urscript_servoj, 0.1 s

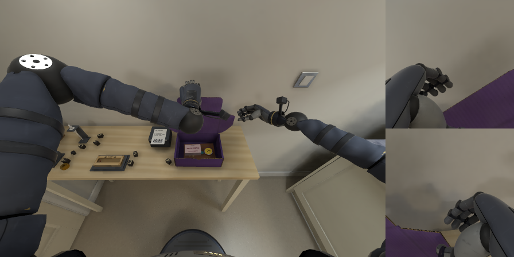R joints 61 65 -73 95 101 -18 43, 627 -240 227, 18 83 -53, 98 -21 1, 34, tips 15 23 124, 21 71 126, 4 72 125, -12 72 122, -27 74 109. L joints 108 15 -114 112 18 -88 114, 605 -10 342, 71 0 -71, -71 0 -71, 68, tips 15 -5 124, 21 -88 126, 4 -88 125, -13 -89 122, -28 -91 109. Torso joints 795. Base. Head 0 46. Camera 130 0 647, 70 0 -72, 0 -100 0
servoj([1.0730, 1.1381, -1.2765, 1.6498, 1.7639, -0.3140, 0.7516]) # right
rq_move(165) # right
set_thumb([0.015, 0.023, 0.124]) # right
set_index([0.021, 0.071, 0.126]) # right
set_middle([0.004, 0.072, 0.125]) # right
set_ring([-0.012, 0.072, 0.122]) # right
set_little([-0.027, 0.074, 0.109]) # right
servoj([1.8876, 0.2574, -1.9910, 1.9516, 0.3120, -1.5296, 1.9892]) # left
rq_move(75) # left
set_thumb([0.015, -0.005, 0.124]) # left
set_index([0.021, -0.088, 0.126]) # left
set_middle([0.004, -0.088, 0.125]) # left
set_ring([-0.013, -0.089, 0.122]) # left
set_little([-0.028, -0.091, 0.109]) # left
set_torso([0.795])
set_base([0.000, 0.000, 0.0000])
set_head([-0.0007, 0.8006])

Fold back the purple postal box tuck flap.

servoj([1.0746, 1.1385, -1.2781, 1.6508, 1.7605, -0.3139, 0.7554]) # right
rq_move(164) # right
set_index([0.021, 0.071, 0.125]) # right
set_middle([0.004, 0.072, 0.126]) # right
servoj([1.8731, 0.2561, -1.9981, 1.9320, 0.2972, -1.5163, 1.9921]) # left
rq_move(99) # left
set_thumb([0.015, -0.013, 0.124]) # left
set_index([0.021, -0.080, 0.126]) # left
set_middle([0.004, -0.080, 0.125]) # left
set_ring([-0.013, -0.081, 0.122]) # left
set_little([-0.028, -0.085, 0.110]) # left
set_base([0.000, 0.000, -0.0002])
set_head([0.0012, 0.8000])
